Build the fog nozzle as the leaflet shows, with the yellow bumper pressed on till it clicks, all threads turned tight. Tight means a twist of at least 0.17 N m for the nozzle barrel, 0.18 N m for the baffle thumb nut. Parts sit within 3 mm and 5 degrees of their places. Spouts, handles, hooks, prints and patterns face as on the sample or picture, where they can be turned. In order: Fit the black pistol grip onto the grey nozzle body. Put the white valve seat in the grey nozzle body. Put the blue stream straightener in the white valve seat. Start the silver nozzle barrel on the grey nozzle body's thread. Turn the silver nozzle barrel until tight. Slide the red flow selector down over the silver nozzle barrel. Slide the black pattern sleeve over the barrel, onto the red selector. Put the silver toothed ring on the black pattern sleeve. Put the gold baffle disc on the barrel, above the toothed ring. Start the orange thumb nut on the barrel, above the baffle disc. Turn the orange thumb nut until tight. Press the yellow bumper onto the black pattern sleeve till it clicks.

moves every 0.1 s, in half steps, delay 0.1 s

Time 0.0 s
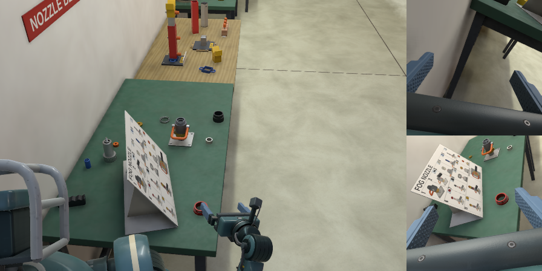C536 R511702448465527590592530527110e504742356 L356777399500522598599487503110e374724285

hold
B500499500
B501497499
B502493499
B503489498
B504485498
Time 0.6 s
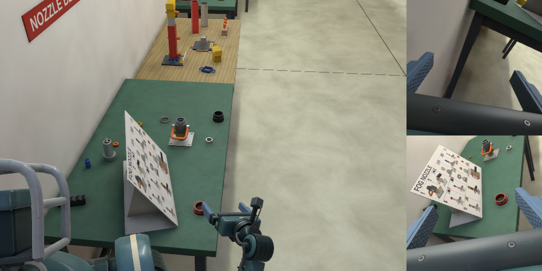C536 R513701449465527590592529527110e505742356 L357777400500522598599486503110e375724286

B505482497
B506479497
B506476496
B507473495
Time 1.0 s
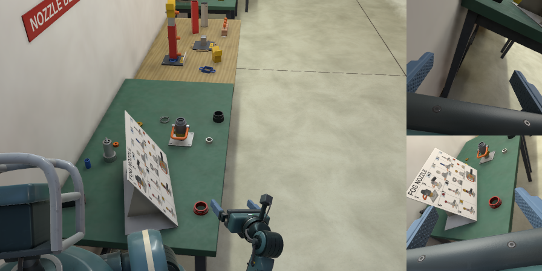C536 R520702452465527590592529527110e512742359 L364777404501522598599486502110e381724290

B508470495
B509468495
B509466494
B509464494
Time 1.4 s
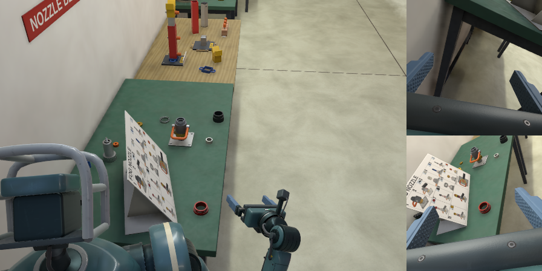C536 R532702456467527590592530525110e523742364 L375777411502522598599487501110e391724296

B510462494
B511461493
B511460493
B511459493
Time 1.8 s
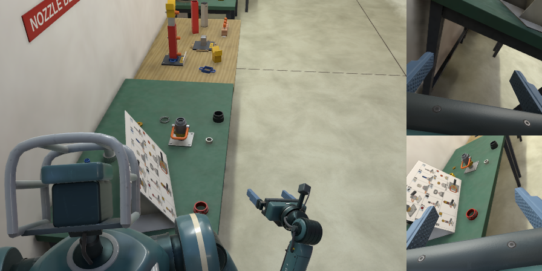C536 R548701462468527591593529524110e537742370 L391777420504522597599487499110e404724305

B510459493
B511459493
B511459493
B511460494
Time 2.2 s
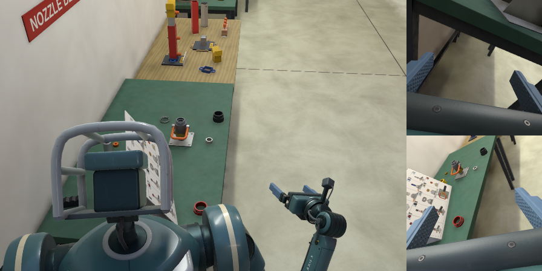C536 R566702468470527592593530522110e553742376 L407777429506522597599487497110e419724314

B510462494
B509464494
B509465494
B509466494
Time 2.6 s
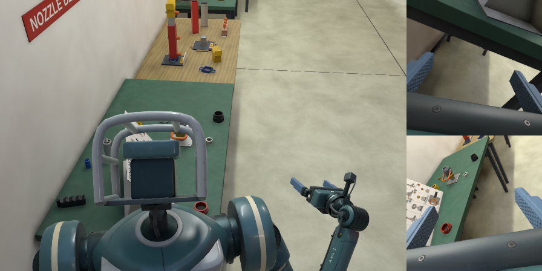C536 R583702473472527592593530520110e568742382 L423777437508522597599487495110e433724322

B509468495
B508471495
B507475496
B506478496
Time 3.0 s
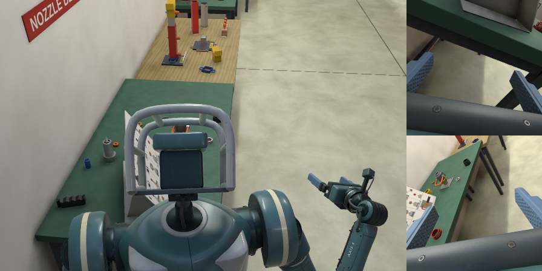C536 R597702478473527593594530519110e581742386 L437777444509522597599487494110e444724329

B505481497
B504484497
B503487498
B502491498
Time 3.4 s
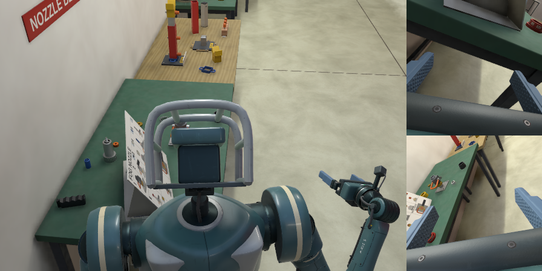C536 R606702480474527593594530518110e590742389 L446777448510522597599487493110e453724333

B501495499
hold
hold
hold
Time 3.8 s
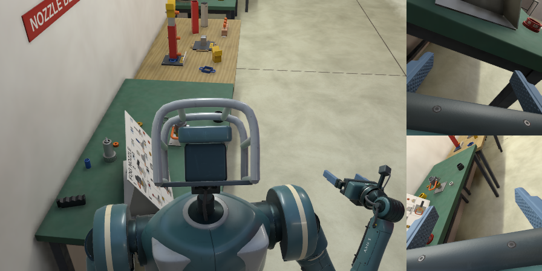C536 R608702481474527593594530517110e591742390 L448777449511522597599487492110e454724334

hold
L482494503494496502460
L460488506486490501460
L435480511478484501460
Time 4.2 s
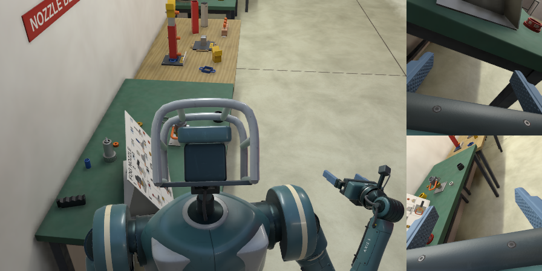C536 R608702481474527593594530517110e591742390 L447777449509524597599487494108e453724333

L419478512472480501460
L409474514470476501460
L407472514468476499465e332476530
L409474512468476497500e348470545
